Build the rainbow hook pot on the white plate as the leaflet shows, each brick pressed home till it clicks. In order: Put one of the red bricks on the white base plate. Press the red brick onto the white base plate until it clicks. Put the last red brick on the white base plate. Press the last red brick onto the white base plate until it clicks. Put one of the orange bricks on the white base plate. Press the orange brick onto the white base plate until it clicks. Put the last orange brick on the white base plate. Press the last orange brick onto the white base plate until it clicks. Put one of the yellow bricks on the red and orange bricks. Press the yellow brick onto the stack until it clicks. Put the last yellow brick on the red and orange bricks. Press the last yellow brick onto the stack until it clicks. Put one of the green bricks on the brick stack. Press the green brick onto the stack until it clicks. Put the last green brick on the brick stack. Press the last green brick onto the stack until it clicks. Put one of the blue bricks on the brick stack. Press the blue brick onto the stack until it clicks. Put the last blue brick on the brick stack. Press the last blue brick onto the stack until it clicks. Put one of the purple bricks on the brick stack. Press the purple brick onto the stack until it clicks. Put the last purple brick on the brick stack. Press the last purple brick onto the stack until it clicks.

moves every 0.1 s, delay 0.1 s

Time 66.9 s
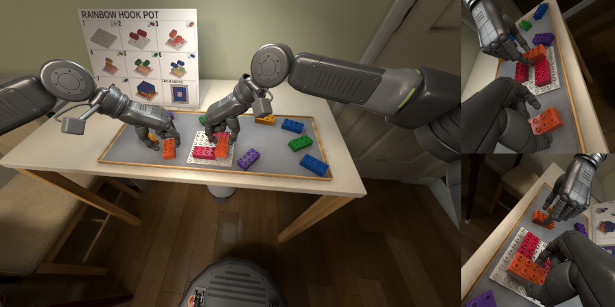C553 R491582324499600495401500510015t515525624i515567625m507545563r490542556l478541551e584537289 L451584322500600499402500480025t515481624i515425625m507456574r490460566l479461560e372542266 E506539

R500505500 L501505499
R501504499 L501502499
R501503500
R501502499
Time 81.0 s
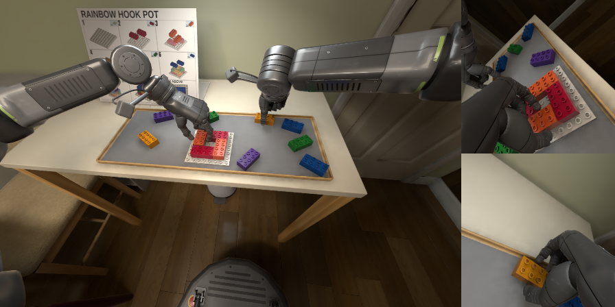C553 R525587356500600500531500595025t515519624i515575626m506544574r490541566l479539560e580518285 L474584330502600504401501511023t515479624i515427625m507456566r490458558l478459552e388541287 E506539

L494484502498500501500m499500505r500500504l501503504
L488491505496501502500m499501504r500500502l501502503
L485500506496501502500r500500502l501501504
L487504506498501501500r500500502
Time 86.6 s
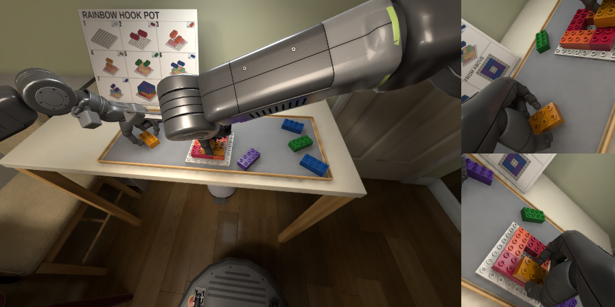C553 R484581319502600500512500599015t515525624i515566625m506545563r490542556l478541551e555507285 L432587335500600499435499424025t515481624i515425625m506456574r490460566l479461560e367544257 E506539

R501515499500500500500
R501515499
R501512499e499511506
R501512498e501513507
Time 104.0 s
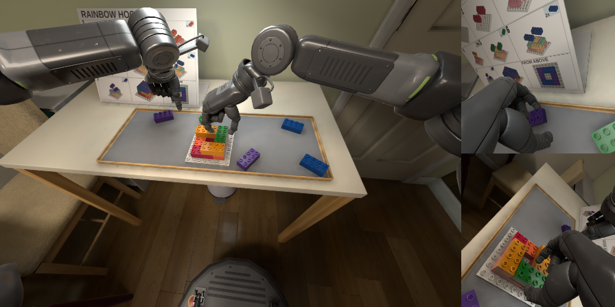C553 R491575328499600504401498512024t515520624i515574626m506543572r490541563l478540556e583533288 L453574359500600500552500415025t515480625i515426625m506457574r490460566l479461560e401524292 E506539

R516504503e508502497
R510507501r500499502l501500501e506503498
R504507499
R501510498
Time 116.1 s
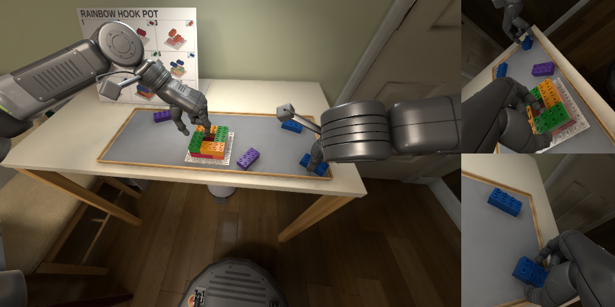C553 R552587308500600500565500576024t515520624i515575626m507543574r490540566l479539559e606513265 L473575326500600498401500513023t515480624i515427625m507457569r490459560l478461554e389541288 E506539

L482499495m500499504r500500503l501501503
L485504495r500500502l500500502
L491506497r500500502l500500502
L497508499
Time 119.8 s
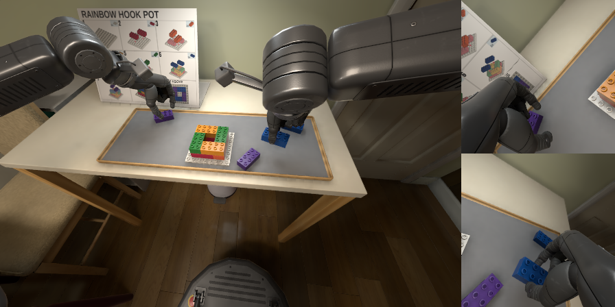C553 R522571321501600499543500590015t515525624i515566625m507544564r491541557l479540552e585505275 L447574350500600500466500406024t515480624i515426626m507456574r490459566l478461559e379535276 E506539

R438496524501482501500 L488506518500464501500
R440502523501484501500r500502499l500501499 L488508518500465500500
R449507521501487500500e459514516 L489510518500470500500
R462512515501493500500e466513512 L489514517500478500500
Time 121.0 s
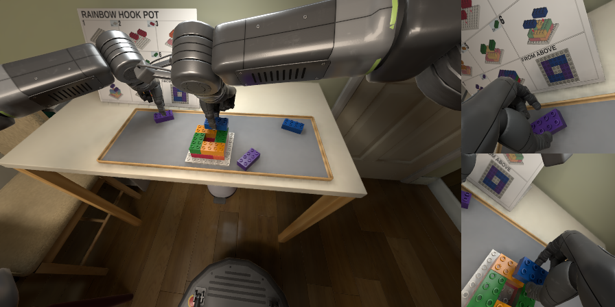C553 R486573335500600500513500599015t515525624i515566625m507545563r490543556l478542551e558511286 L439581363500600500533500406024t515480624i515426626m507456574r490459566l478461559e388534285 E506539

R502499498
L502498498
hold
hold
R501499499
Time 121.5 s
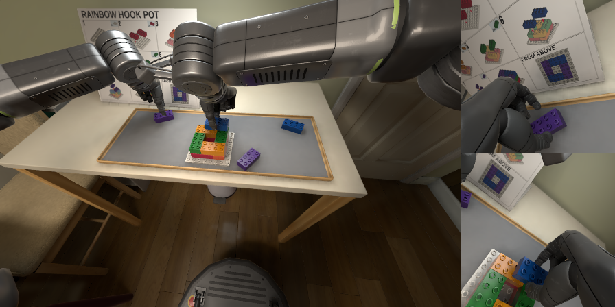C553 R486573335500600500513500599015t515525624i515566625m507545563r490543556l478542551e559511286 L439581363500600500533500406024t515480624i515426626m507456574r490459566l478461559e388534285 E506539

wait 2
R500502499500500499500
R499504499500500498500
R499505499
R500504499
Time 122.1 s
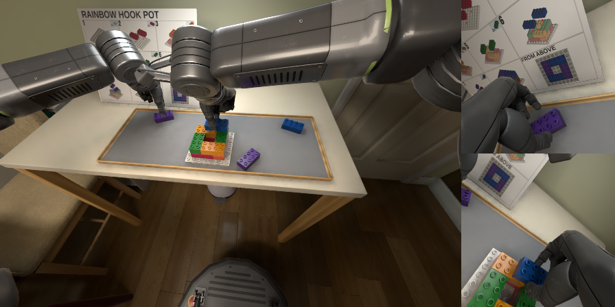C553 R486574335501600500513500599015t515525624i515566625m507545563r490543556l478542551e558512287 L439581363500600500533500406024t515480624i515426626m507456574r490459566l478461559e388534285 E506539

R501503499
R501502498
R501501498
R501501499
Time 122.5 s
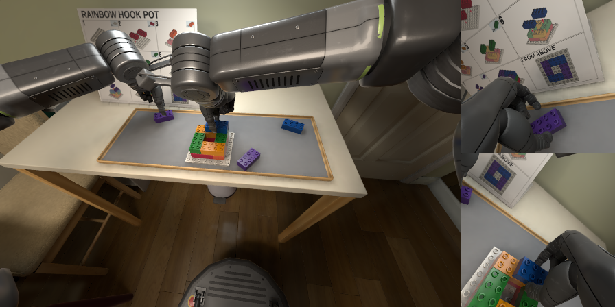C553 R486575335502600500513500599015t515525624i515566625m507545563r490543556l478542551e557512287 L439581363500600500533500406024t515480624i515426626m507456574r490459566l478461559e388534285 E506539

hold
Rt500515496
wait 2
R501503499t500508498i501492498
R501504499t501500500i500500501
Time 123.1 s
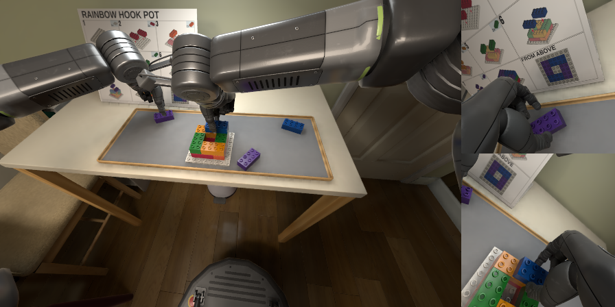C553 R486576335502600500513500599015t515525624i515566625m507545563r490543556l478542551e557513287 L439581363500600500533500406024t515480624i515426626m507456574r490459566l478461559e388534285 E506539

R501502499t500499500i500501500
R501500499t500499500i500502500
R501496499t500498500i500502499
R501495499t500498500i500503500
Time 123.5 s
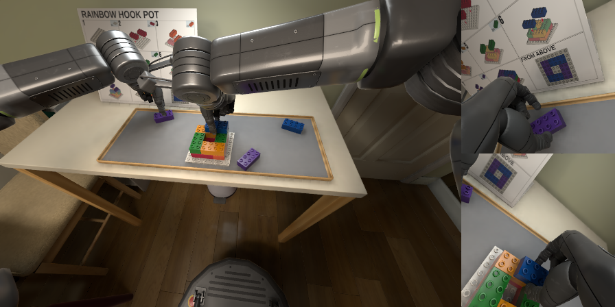C553 R486576335502600500513500599019t515522624i515568626m507545563r490543556l478542551e557513287 L439581363500600500533500406024t515480624i515426626m507456574r490459566l478461559e388534285 E506539

R501493498t500495500i500506500m500499504r500498504l500499503
R501492499t500497500m500498507r500499503
R501485499t500499500m500499509r500498507l501498506e498492496
R502481500l500499503
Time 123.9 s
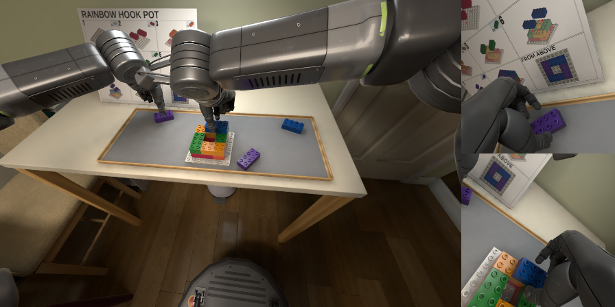C553 R486574335502600500513500599024t514519624i515574625m507543568r490542559l478541553e557512287 L439581363500600500533500406024t515480624i515426626m507456574r490459566l478461559e388534285 E506539

R503483506500500501500m499501504r500500504l500500503
R505491513r500500502l500500502
R506500516500500501500m500500502r500500502
R505504514m500500501
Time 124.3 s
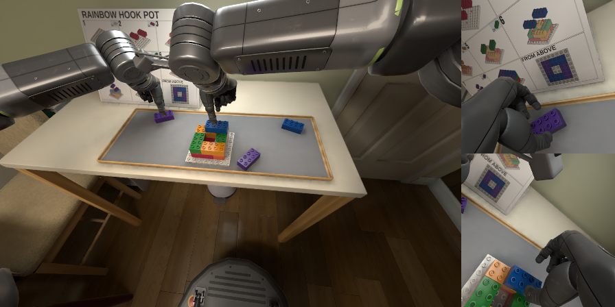C553 R487569338501600500513500599024t515519624i515574625m506544573r490541564l478540557e558510286 L439581363500600500533500406024t515480624i515426626m507456574r490459566l478461559e388534285 E506539

R503506507r500500502l500500501
R501507502
R501510498
R501512498l501499501
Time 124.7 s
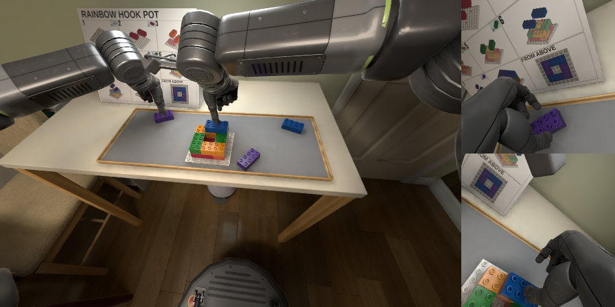C553 R488572341500600500513500599024t515520624i515575625m506543574r490541566l478540559e558512287 L439581363500600500533500406024t515480624i515426626m507456574r490459566l478461559e388534285 E506539

R501512499r500499500
R501516499
R501516500t501500501
R502518500
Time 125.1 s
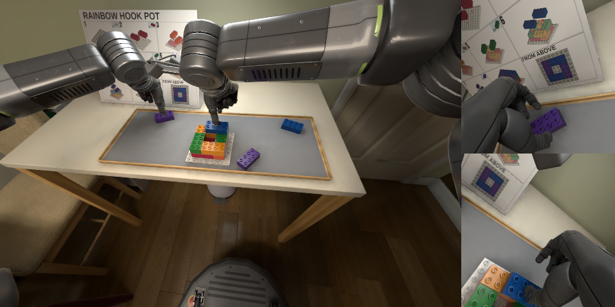C553 R487574342499600500513500599025t514519623i515575625m506543574r490540566l479539559e558514289 L439581363500600500533500406024t515480624i515426626m507456574r490459566l478461559e388535286 E506539

R502519500
Rt502499502
hold
hold
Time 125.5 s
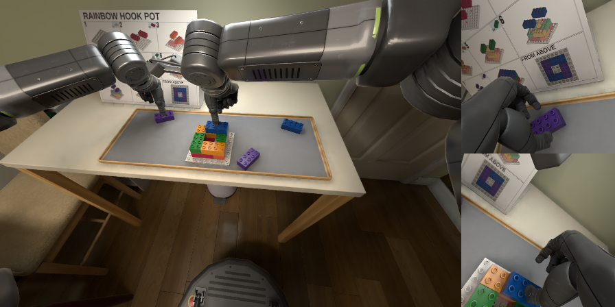C553 R487574343499600499513501599023t514520624i515575625m506543574r490540566l479539559e558515289 L439581363500600500533500406024t515480624i515426626m507456574r490459566l478461559e388535287 E506539

R501508499e497498499
R501498498e498494497
R501492498e499492496
R502487498t501498501
R510484498
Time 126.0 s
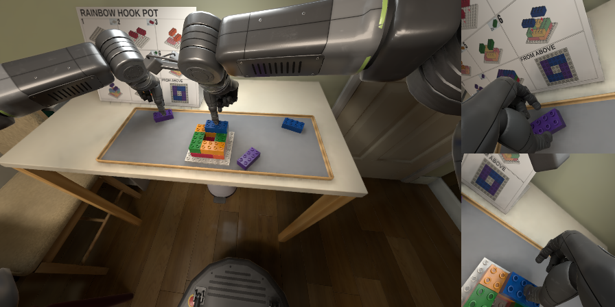C553 R488573341500600498513502599024t516520625i515575625m506543574r490540566l479539559e558513287 L439581363500600500533500406024t515480624i515426626m507456574r490459566l478461559e388534285 E506539

R522486499501501500500t499500499
R542492502500505500500
R557497505500509500500e540497491
R568502505500512500500e544497488
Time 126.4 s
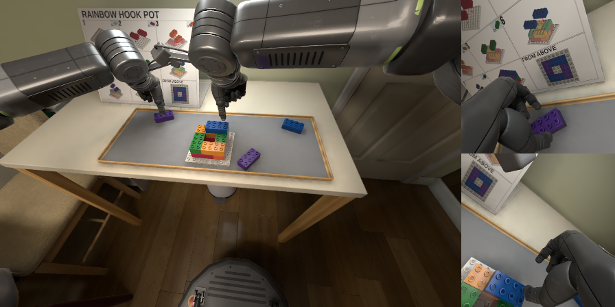C553 R495568342500600500515500599025t515519625i515575625m506543574r490540566l479539559e565511286 L439581363500600500533500406024t515480624i515426626m507456574r490459566l478461559e388534285 E506539

R569504504500513500500
R569508504500514500500
R569512504500514500500
R566518505500513500500e537511487
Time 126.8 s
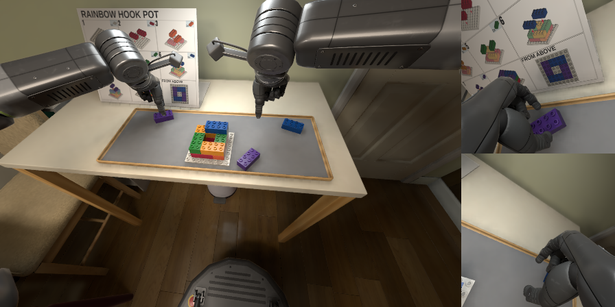C553 R521570344500600500532500595025t515519624i515575625m506543574r490540566l479539559e582511280 L439581363500600500533500406024t515480624i515426626m507456574r490459566l478461559e388534285 E506539

R561522504500511500500e532510487
R546522503500507500500e523512492
R530519501500504500500
R514512499
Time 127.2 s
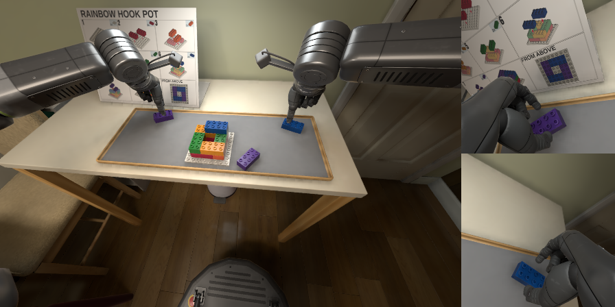C553 R544578346499600500546500589025t515519624i515575625m506543574r490540566l479539559e596515275 L439581363500600500533500406024t515480624i515426626m507456574r490459566l478461559e387534285 E506539

hold
hold
hold
hold
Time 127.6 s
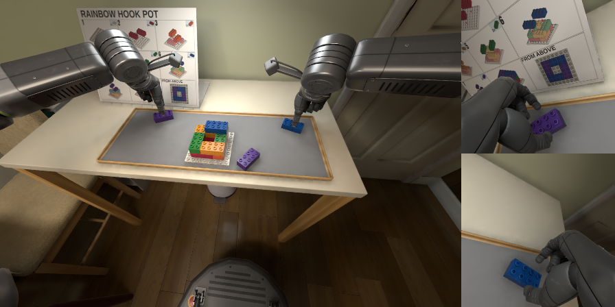C553 R548581346500600500547500588025t515519624i515575625m506543574r490540566l479539559e598517275 L439581362500600500533500406024t515480624i515426626m507456574r490459566l478461559e388534285 E506539

hold
R500499500
hold
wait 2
R500505499
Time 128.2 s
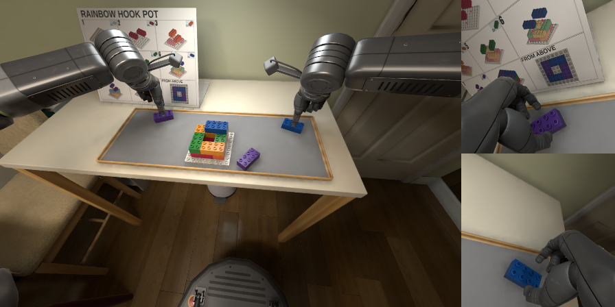C553 R548581346500600500547500588025t515519624i515575625m506543574r490540566l479539559e598517275 L439581362500600500533500406024t515480624i515426626m507456574r490459566l478461559e388534285 E506539

R499510499
R499513499
R500511500
R501508499
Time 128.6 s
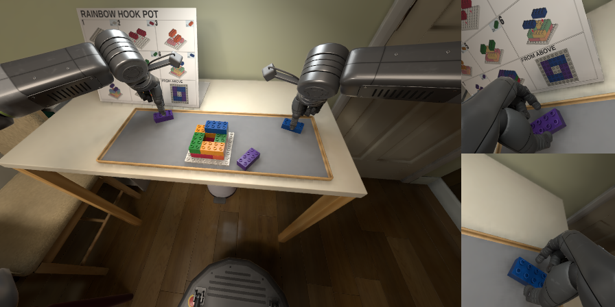C553 R547585346500600500547500588025t515519624i515575625m506543574r490540566l479539559e598519276 L439581362500600500533500406024t515480624i515426626m507456574r490459566l478461559e388534285 E506539

R501506499
hold
hold
hold
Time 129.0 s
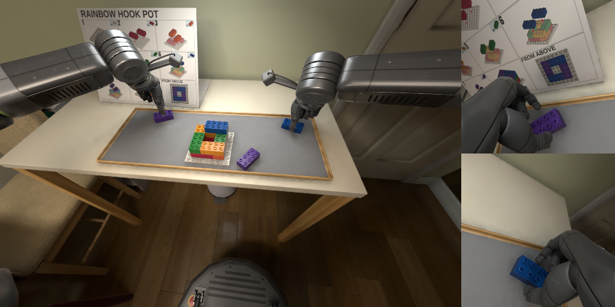C553 R547587346500600500547500588025t515519624i515575625m506543574r490540566l479539559e598520276 L439581362500600500533500406024t515480624i515426626m507456574r490459566l478461559e388534285 E506539

R500499499500500499500t500503500i500497500
Rt500505500i500495500
R501500499i500495500
Rt500504500i500495500
Rt500504500i500495500
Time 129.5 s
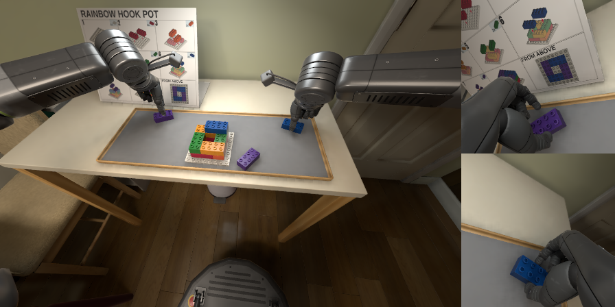C553 R547587346501600500547500588018t515523624i515570625m506543574r490540566l479539559e597520277 L439581362500600500533500406024t515480624i515426626m507456574r490459566l478461559e388534285 E506539

R500497498t500504500i500494500
R498489497t500502499i500497499
R493479496t500508498i501491498m500500498r500501498l500500499
R478471491501498500500t501514496i502486496m500500497r500500497l500500497e488484500
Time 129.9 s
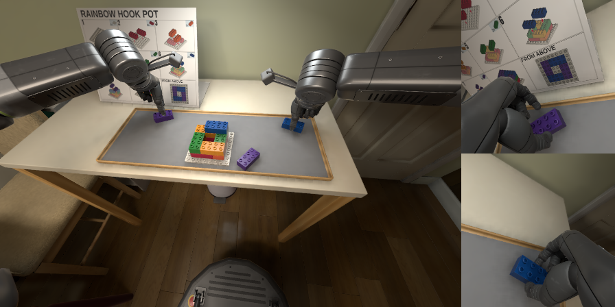C553 R547585346501600500547500588016t515524624i515568626m506543574r490540566l479539559e597520276 L439581362500600500533500406024t515480624i515426626m507456574r490459566l478461559e388534285 E506539

R463469485500495500500t501516496i502485496m500500497r500500497l501500497e481480502
R451471481500493500500t501517496i502484496m500500497r500500497e473479505
R446475479500491500500t501516496m500500497r500500497l501501497
R443481477500490500500m500500497r500500497
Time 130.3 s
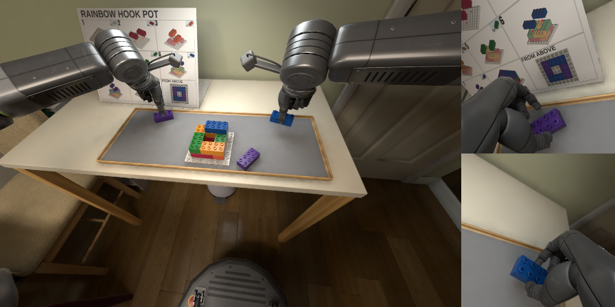C553 R532574341501600500541499591014t515526624i515567625m506544570r490540562l479539556e591512277 L439581362500600500533500406024t515480624i515426626m507456574r490459566l478461559e388534285 E506539

R442484477500490501500m500500497r500500497l500500498
R441488477499490501500i503484495m500500497r500500497l500500498e464490509
R440490477500490501500e460490508
R441494476500490500500m500500497r500501498l500501498e458493508
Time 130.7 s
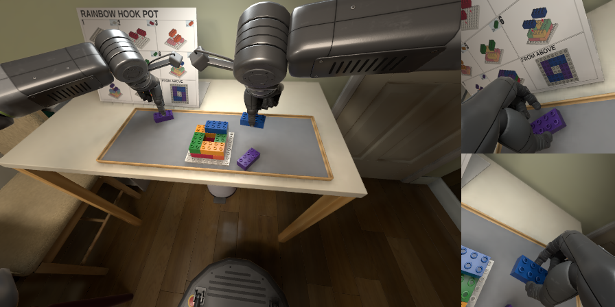C553 R509569332500600500528500596014t515526624i515567626m506544566r491540559l479540553e578508280 L439581363500600500533500406024t515480624i515426626m507456574r490459566l478461559e388534285 E506539

R441498476500491500500e457497508
R444503478500492500500e456500507
R448508480500493501500t502516496m500501499r499501499l500501499
R460511483500495501500e468512509
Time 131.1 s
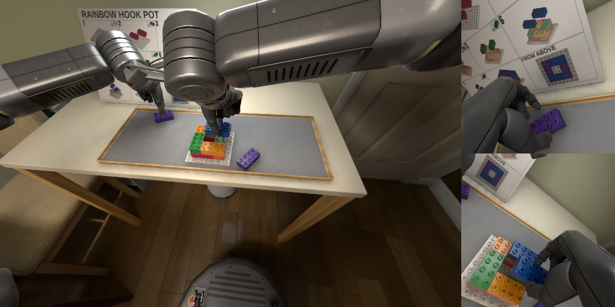C553 R487569323501600500517500599014t515526624i516567625m506544564r491541557l479541552e561505283 L439581363500600500533500406024t515480624i515426626m507456574r490459566l478461559e388534285 E506539

R474511488e479518511
R488507494m500501499r500501499
hold
hold
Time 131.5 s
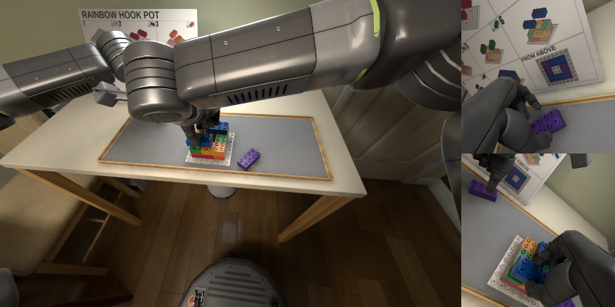C553 R477573320500600500513500599015t515526624i516567625m506545563r490542556l478541551e552511286 L439581363500600500533500406024t515480624i515426626m507456574r490459566l478461559e388534285 E506539

hold
R501499499
L501499499
R502502499e499506503 L501504499
R502504499500501500500e499510505 L501508499
R502505499e499512506 L501512499
R501503500501501500500e499510505 L501510499
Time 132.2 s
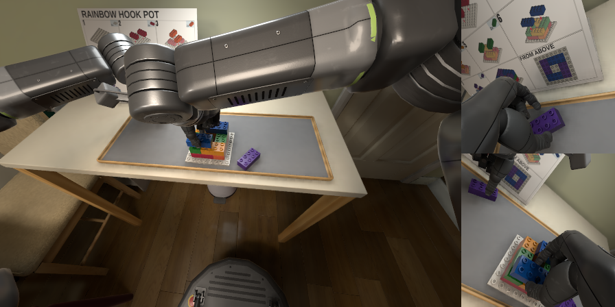C553 R477574320500600500514500599015t515526624i516567625m506545562r490542556l478541551e552512287 L439583363500600500533500406024t515480624i515426626m507456574r490459566l478461559e388535285 E506539

R501502499e500511505 L501508499
R501502499e500512506 L501505499e501500501
R501502499e500513506 L501503499e501500501
R501500499e500510504 L501498499500500500500
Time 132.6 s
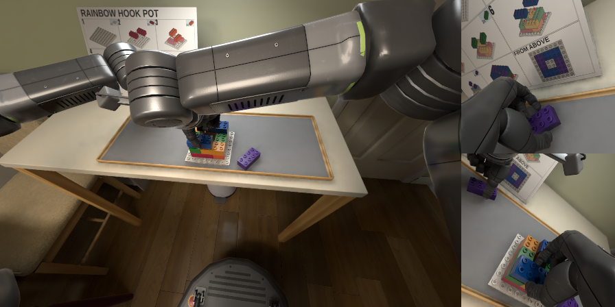C553 R477575320500600501515499599015t515525624i516566625m506545562r490542556l478541551e552516289 L439586362500600500533500406024t515480624i515426626m507456574r490459566l478461559e388536285 E506539

Re500507503
hold
hold
hold
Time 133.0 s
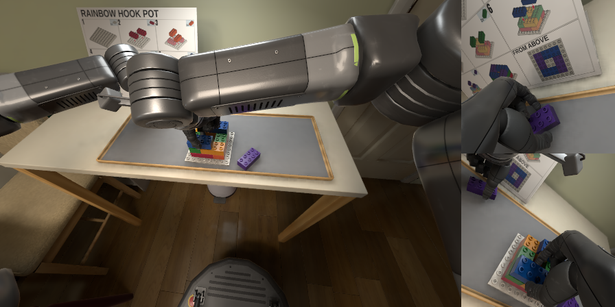C553 R477575320500600501515499599015t515526624i516567625m506545562r490542556l478541551e553518290 L439587362500600500533500406024t515480624i515426626m507456574r490459566l478461559e388536285 E506539

R501503499t501512497i501489497r500501500e499508503
R501505499t500504499i500496499e499510504
R501503499t500499500i500501500r500499500e499508503
R502500499t500499500r500499500e499503501
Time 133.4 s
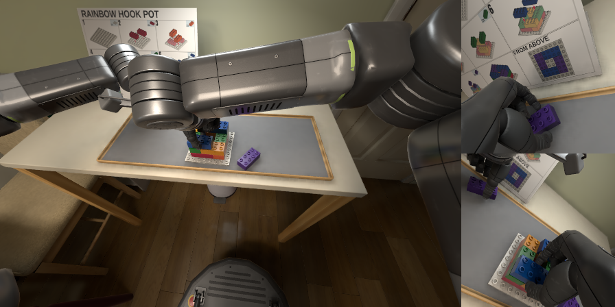C553 R477576320500600501515499599016t515525624i515567625m506545562r490543556l478541551e553520291 L439586362500600500533500406024t515480624i515426626m507456574r490459566l478461559e388535285 E506539

R501495499t500498500i500502500e499500500
R501495498500500500500t500498500i500502500
R501495499t500496500i500504500
R501491499t500497500
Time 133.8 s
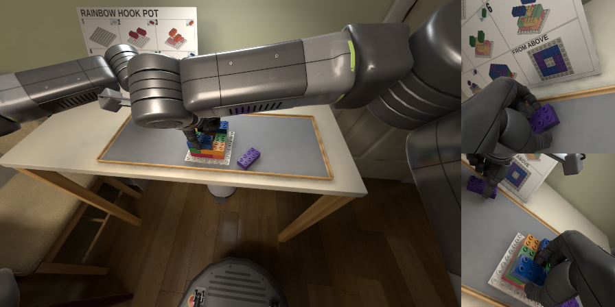C553 R477575320500600500515500599020t515522624i515570625m506545562r490542556l478541551e553520291 L439587362500600500533500406024t515480624i515426626m507456574r490459566l478461559e388536285 E506539

R501485498i500503500m500499504r500500503l500500502
R500481497m500498507r500499504l500499503
R499484492m500499508r500497504l501498506
R498492485m500499507r500499506
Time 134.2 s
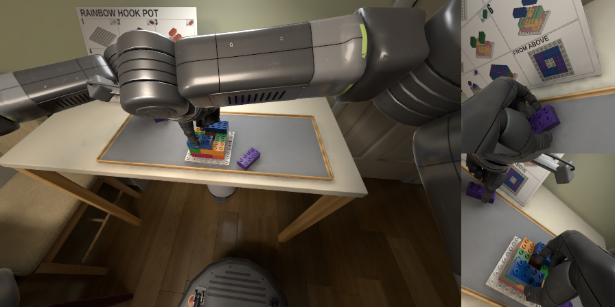C553 R477570319500600501515499599023t515520624i515573625m506544567r490541559l478541553e553518290 L439586362500600500533500406024t515480624i515426626m507456574r490459566l478461559e388536285 E506539

R497500482499499500500m500500505l500500503
R497503485l500500502
R498506491r500500502l500500502
R500508495m500500501
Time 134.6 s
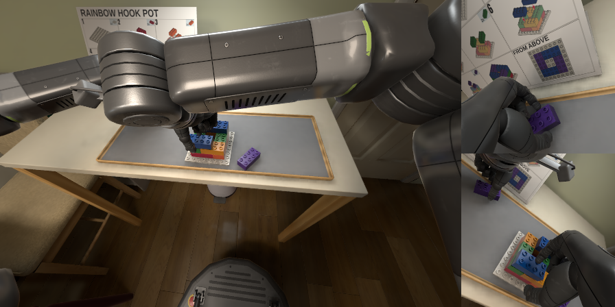C553 R476570314500600500514500599023t515520624i515573625m506543573r490540564l479540558e552517289 L439587362500600500533500406024t515480624i515426626m507456574r490459566l478461559e388536285 E506539

R501511498
R501512499
R501513499
R501516498
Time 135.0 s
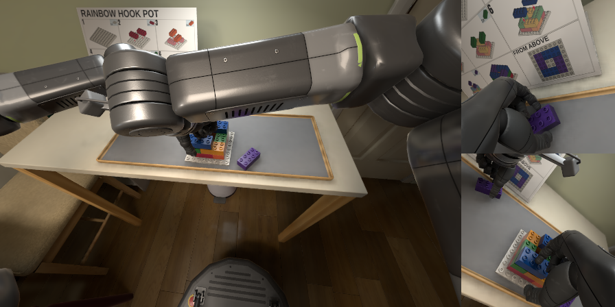C553 R476573314500600501514499599023t515520624i515573625m506543574r490540566l479540559e552519290 L439586363500600500533500406024t515480624i515426626m507456574r490459566l478461559e388536286 E506539

R501517498
R501517498i500502501
R501518498
Ri500503502
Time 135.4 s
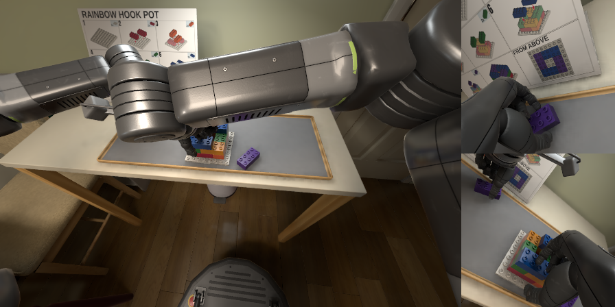C553 R475574315500600503514497599022t515520624i515571624m506543574r490540566l479540559e551520291 L439587363500600500533500406024t515480624i515426626m507456574r490459566l478461559e388536286 E506539

Ri500504502
Ri500505503
Ri500506503
Ri500507503
hold
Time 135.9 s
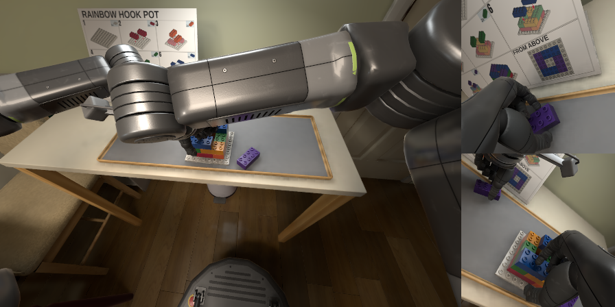C553 R475574315499600504514496599022t515520624i515570625m506543574r490540566l479540559e551520291 L439587363500600500533500406024t515480624i515426626m507456574r490459566l478461559e388536287 E506539

R501513495i500508502 L500499501t500496500i500505500
R500502491 L500500502
R500495490i501507502 Lt500496500i500505500
R501490494 Lt500496500i500506500
